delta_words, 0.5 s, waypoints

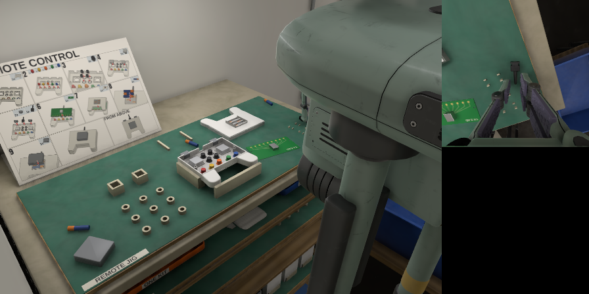R 267 504 984, 0 100 0, 95 0 30, 19. Base. Camera 551, -1 53 85, 100 1 0

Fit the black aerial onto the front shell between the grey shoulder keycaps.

R down 16 cw 1 close 19 B500500500
